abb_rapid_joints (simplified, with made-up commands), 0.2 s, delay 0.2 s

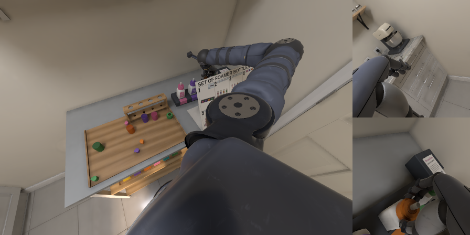R joints 73 99 -96 91 52 -69 100, 333 -720 128, 0 0 -100, -5 -100 0, 34, tips 15 22 124, 24 71 126, 6 71 125, -10 43 56, -22 42 51. L joints 47 110 -47 141 44 -56 78, 429 420 316, 32 11 -94, -88 -32 -34, 96, tips 15 12 123, 21 -106 124, 4 -106 125, -13 -107 122, -28 -104 102. Torso joints 781. Base. Head -54 55. Camera 92 -58 632, 34 -46 -82, -81 -59 0
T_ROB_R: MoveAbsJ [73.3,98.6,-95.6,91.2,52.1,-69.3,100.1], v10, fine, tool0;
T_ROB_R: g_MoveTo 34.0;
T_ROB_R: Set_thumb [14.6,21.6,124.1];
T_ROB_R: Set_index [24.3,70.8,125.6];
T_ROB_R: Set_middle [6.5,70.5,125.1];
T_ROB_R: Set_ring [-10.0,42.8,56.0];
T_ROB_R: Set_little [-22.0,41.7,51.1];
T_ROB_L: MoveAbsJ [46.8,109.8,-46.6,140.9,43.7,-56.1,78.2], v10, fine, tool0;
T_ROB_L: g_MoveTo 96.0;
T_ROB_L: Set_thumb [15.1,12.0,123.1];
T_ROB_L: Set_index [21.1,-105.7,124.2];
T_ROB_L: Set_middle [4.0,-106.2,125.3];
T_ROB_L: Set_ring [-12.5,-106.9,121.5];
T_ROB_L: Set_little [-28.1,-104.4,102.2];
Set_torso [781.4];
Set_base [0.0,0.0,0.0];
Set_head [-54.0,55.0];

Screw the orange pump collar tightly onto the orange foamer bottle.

T_ROB_R: MoveAbsJ [72.9,84.4,-91.6,71.8,64.5,-94.8,128.2], v400, fine, tool0;
T_ROB_R: g_MoveTo 18.9;
T_ROB_R: Set_thumb [17.9,45.4,117.6];
T_ROB_R: Set_index [22.6,58.9,122.2];
T_ROB_R: Set_middle [5.7,60.2,121.7];
T_ROB_R: Set_ring [-10.1,42.4,56.1];
T_ROB_R: Set_little [-21.3,41.0,51.2];
T_ROB_L: MoveAbsJ [46.8,109.8,-46.5,140.9,43.8,-56.1,78.2], v10, fine, tool0;
Set_head [-53.9,55.0];
